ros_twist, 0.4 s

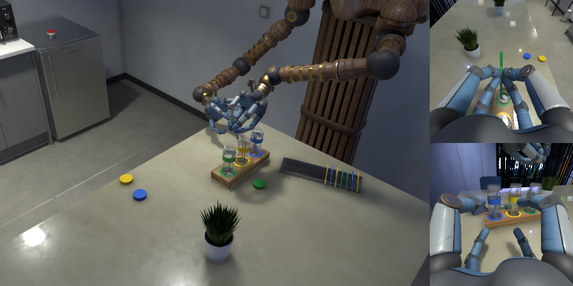R 645 -176 128, 28 96 0, 68 -20 -70, 97, tips 0 -58 179, 59 0 179, 0 58 179, -59 -1 179. L 857 -5 276, 88 3 -47, 36 -68 63, 8, tips 0 14 177, 14 -1 177, 1 -14 177, -13 1 177. Base. Camera 1910 758 1123, -63 -51 -58, -66 75 6

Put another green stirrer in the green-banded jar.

right_twist: {linear: {x: -0.001, y: 0.001, z: 0.001}, angular: {x: 0.00, y: 0.00, z: 0.00}}
right_gripper: {position: 0.098}
right_thumb: {thumb_x: 0.000, thumb_y: 0.000, thumb_z: 0.000}
right_index: {index_x: 0.000, index_y: 0.000, index_z: 0.000}
right_middle: {middle_x: 0.000, middle_y: 0.000, middle_z: 0.000}
right_ring: {ring_x: 0.000, ring_y: 0.000, ring_z: 0.000}
left_twist: {linear: {x: 0.032, y: -0.026, z: -0.010}, angular: {x: 0.04, y: -0.10, z: -0.02}}
left_gripper: {position: 0.001}
left_thumb: {thumb_x: 0.003, thumb_y: -0.003, thumb_z: 0.000}
left_index: {index_x: 0.000, index_y: 0.003, index_z: 0.000}
left_middle: {middle_x: -0.003, middle_y: 0.000, middle_z: 0.000}
left_ring: {ring_x: -0.001, ring_y: -0.003, ring_z: 0.000}
cmd_vel: {linear: {x: 0.000, y: 0.000}, angular: {z: 0.000}}
